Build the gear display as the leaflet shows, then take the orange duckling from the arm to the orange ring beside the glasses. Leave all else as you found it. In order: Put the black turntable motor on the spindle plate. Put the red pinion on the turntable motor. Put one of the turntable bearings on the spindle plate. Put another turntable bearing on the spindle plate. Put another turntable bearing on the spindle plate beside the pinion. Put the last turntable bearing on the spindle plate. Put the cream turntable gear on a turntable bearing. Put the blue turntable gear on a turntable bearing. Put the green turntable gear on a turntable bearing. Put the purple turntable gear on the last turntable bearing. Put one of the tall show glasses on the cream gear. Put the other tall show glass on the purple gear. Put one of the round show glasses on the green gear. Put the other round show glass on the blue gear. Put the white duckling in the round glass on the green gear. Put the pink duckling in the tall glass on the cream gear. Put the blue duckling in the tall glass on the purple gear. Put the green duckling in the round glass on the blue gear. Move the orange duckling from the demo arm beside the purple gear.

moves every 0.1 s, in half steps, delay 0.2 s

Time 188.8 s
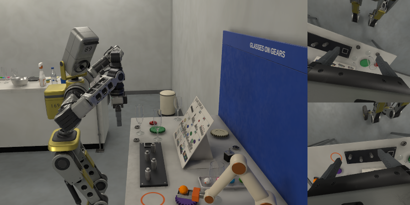C517 R458619554500600500483500599110e414596506 L448610635500600500482500598110e438559707

hold
L503498505499496503500
L505498513499488505500
L509496525497476511500
L513492539495462515500
L518490547492454518500
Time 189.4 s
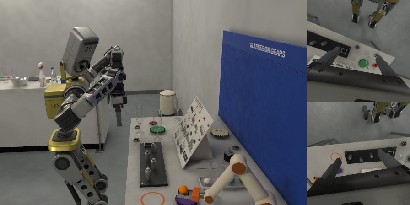C517 R458619554500600500483500599110e414596506 L449609638496600498472500596110e438560710

L521490553490452519500
L523488552489450520500e480516558
L523488549488450519500e475514556
L523488549486450515500e471516558
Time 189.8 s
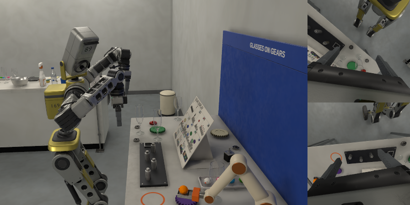C517 R458619554500600500483500599110e414596506 L453607649484598487439500580110e435564722

L523488549483450514500e469520559
L525488548482450513500e467524558
L528488549481450511500e462522554
L530488548480448509500
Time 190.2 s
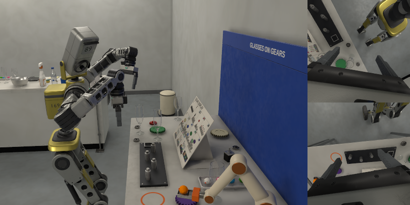C517 R458618554500600500483500599110e414596506 L458604660482593468414501551110e428568735

L530486548479450507500
L531486549478450506500
L531486549479450503500
L532488551479450500500
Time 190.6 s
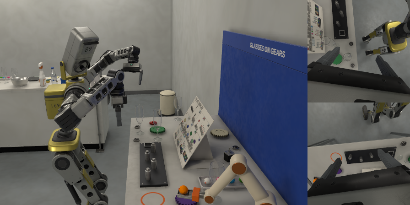C517 R458618554500600500483500599110e414596506 L465601671493585448401500514110e418574746

L533486550477450497500
L534486552476450495500e441522534
L535486554478450494500
L535484554480450493500
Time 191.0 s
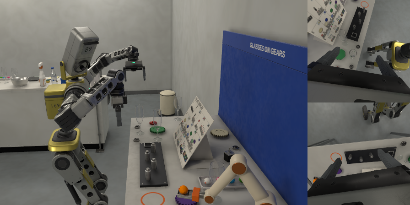C517 R458618554500600500483500599110e415596506 L472599682517575436403500475110e406580755

L536486555481448490500
L536486558481448488500
L536484558482450485500
L536484558484452484500
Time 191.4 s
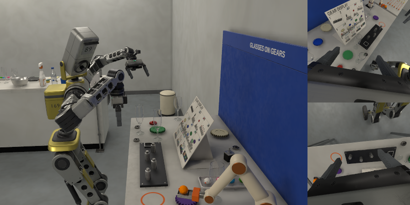C517 R458619554500600500483500599110e415597506 L480595694547562438420500440110e394585760

L533486557487454485500
L524488546490462487500
L516492532492472491500
L511496519495484496500
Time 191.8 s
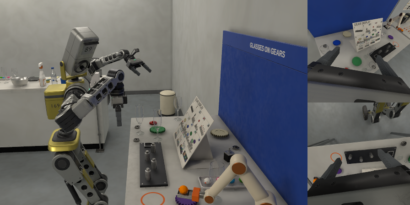C517 R458619554500600500483500599110e415597506 L487592706572550452444500417110e386590762

L504500507499494498500
L501500502
hold
hold
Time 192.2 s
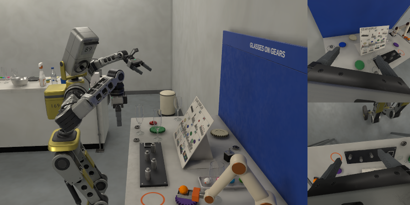C517 R458619554500600500483500599110e415597506 L488592709577547457451500413110e385590762

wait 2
R503500501500504500500
R505502501501508497500
R508502502502514496500
R511502503501520495500e504506500
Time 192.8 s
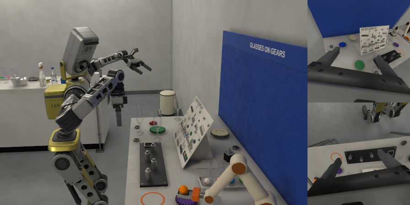C517 R459619554501600500486500599110e415596506 L488592709577547457451500413110e385590762

R515504505501524495500
R518506508503528494500
R523504508504534491500
R524504509506538490500
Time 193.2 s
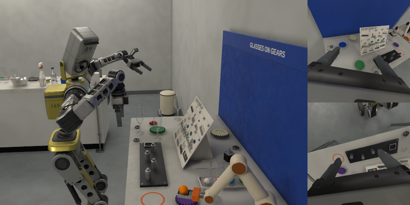C517 R462620555505600502504498600110e416598507 L488592709577547457451500413110e385590762

R527504510507542489500e503502501
R530504513509546488500e504504502
R534502515512550489500e512510505
R537500516514552488500e516508504 Le497496499
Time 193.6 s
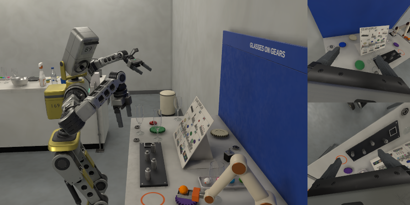C517 R468620557514599504535491593110e418600507 L488592709577547457451500413110e385590762

R538498518515554487500e516506504 Le497498499
R540496521517556486500e519508505 Le499500498
R541494523519558485500e524508505
R543492524522560485500e522506506
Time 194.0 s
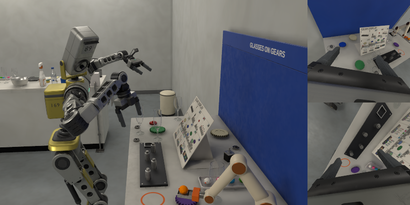C517 R476620561526596507568477570110e422602508 L488592709577547457451500413110e385590762

R543492526526560485500e522502506
R543488526528560484500e520500507
R541484527528558484500e524498509 Le499500498
R540482530530556485500e526494508
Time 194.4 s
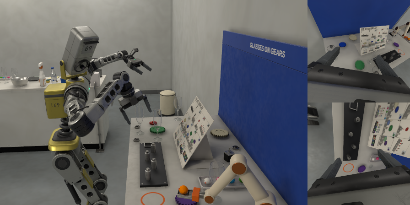C517 R486618567540591509587459527110e428603510 L488592709577547457451500413110e384589762

R541478532534556483500e527496510
R539476533537554484500e524492509
R537476532537550484500e522490510 Le503506501
R535474533537548484500e521488513
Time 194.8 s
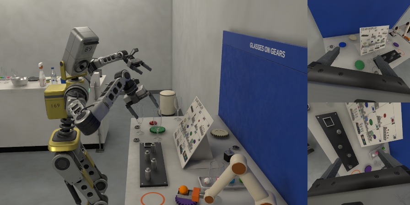C517 R495614573555583510583448478110e433602513 L488592709577547456451500413110e384589762

R532472532538544485500e521488513
R530470531539540484500e518484511 Le500500500
R527470531539538484500e517482513
R525468532539534487500e516480512
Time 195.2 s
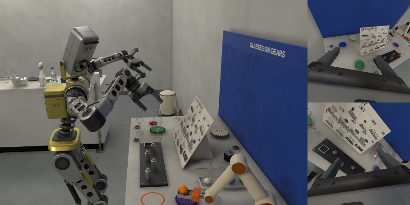C517 R502608581568573512562452438110e438599515 L488592709577547457451500413110e385590762

R522468531537530488500e516480512
R518470527537528488500e513484511
R515472526534524487500e510482510
R514474524531522489500e511486507
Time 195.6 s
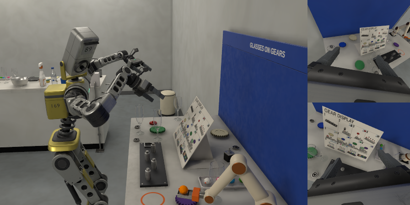C517 R507601587577562513540468414110e442595518 L488591709577547457451500413110e385590762

R512476521529518490500e509488508
R509478520527514491500e507488508
R507480517524512493500e504484507
R506484515519510494500e503486505
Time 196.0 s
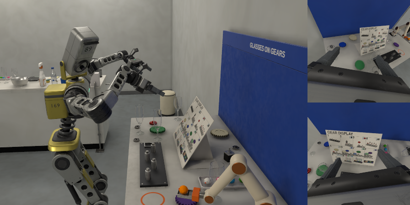C517 R509595592584553515526487404110e444592520 L488592709577547457451500413110e385590762

R505486513516508496500e505490504
R503490510512506498500e504494502
R503492505508504498500e501494502
R501496502503502498500
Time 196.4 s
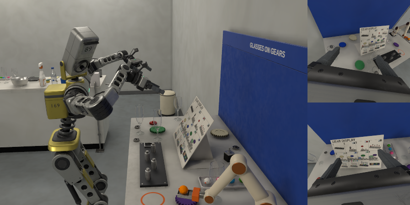C517 R511592595586548516519498402110e445590521 L488592709577547457451500413110e385590762

hold
R500500500
hold
hold
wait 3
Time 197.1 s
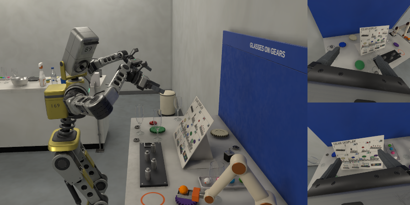C517 R511592595587547516518500402110e445589521 L488592709577547457451500413110e385590762

B502500496
B506500483
B512500466
L504502495 B518499450
R502502496 B522499440
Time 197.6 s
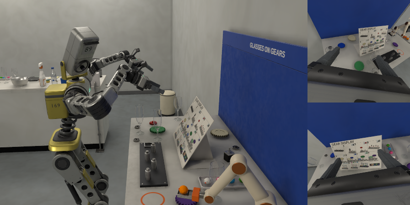C517 R511591589588547511513500401110e441589518 L494592703574547453446500416110e394590762

B523499437
B522499439
B519499446
B515499459
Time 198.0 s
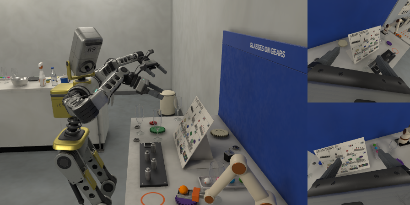C517 R511592565588547495494500400110e429589509 L516592681564547440431500427110e428590757

L498498501 B509499476
R499498503 L498498504 B505500494
R499498505 B512500510
B527501523
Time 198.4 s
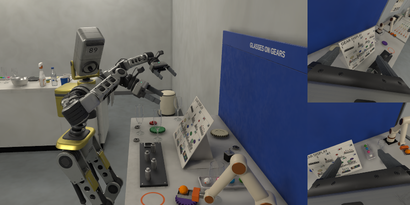C517 R509592555587547488486500401110e423589506 L524592669559547435426500433110e443590753

L505504501 B542501532
B551501537
B552501538
B545502533
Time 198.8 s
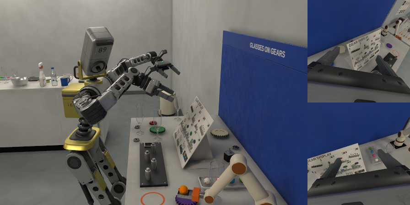C517 R532592564588547495495500400110e451589507 L536592680565547440432500427110e447590756

B532501524
B515500512
L496496498
hold
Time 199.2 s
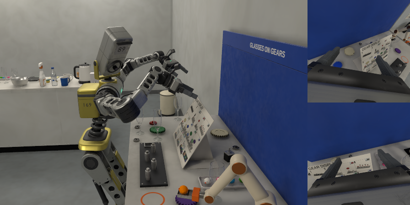C517 R552592574588548502503500400110e475589510 L547592689569547445438500422110e453590758

hold
hold
hold
hold
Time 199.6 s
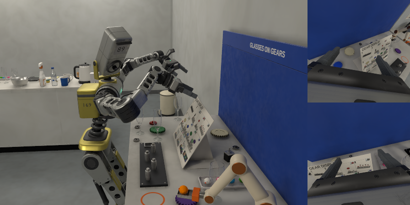C517 R551592573588547502502500400110e474589510 L546592689569547445438500422110e453590758

R490488499 L503504485501504502460
R481476499 L510510465502510503460
R467460498 L515516438506518506460
R460450498 L520522417508526507489
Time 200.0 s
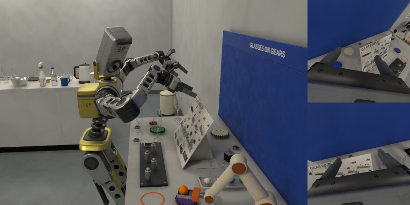C517 R549589573588547502502500400110e473588510 L547593685566549443435500424071e455588757

R464456498 L521526405508530507500
R476470498 L523528399508530507500
R488484500 L525528398511530507500e583474443
L523528399510530506500e582478434
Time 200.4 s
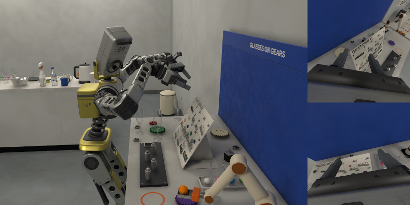C517 R541580573588547502502500400110e472585510 L552598665550556434420500440060e472582748

L524528401510530506500e579490429
L524526401510530506500e579498420
L524526401512532505500e576502411
L522528402511532503500e569506403
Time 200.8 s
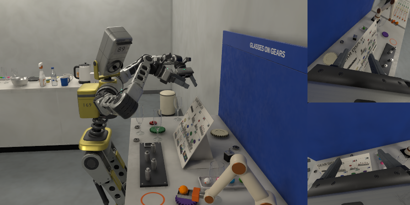C517 R541579573588547502502500400110e472585510 L558604643531564429408500460060e490579732

L523528404511530503500
L524528405513528502500
L522530414512526500500
R499500498 L519532429509522499500
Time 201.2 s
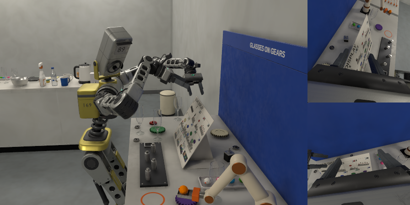C517 R541579573588547502502500400110e472585510 L563610622512571431401500483060e504582709

L512530456504514500500
L506524478503506501500
L502512492
hold
